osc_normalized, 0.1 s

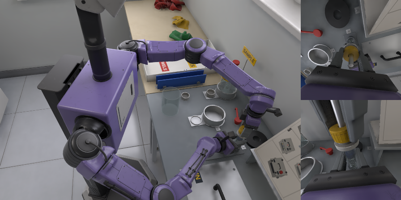R 629 105 85, 77 56 -29, 59 -81 0, 31. L 625 103 162, 0 0 -100, -6 -100 0, 44. Base. Camera 346 -527 962, -15 66 -74, 97 23 0

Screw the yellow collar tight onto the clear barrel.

[0.000, 0.000, 0.000, 0.000, 0.000, 0.000, 0.45, 0.000, 0.000, 0.000, 0.000, 0.000, -0.146, 0.19, 0.000, 0.000, 0.000]
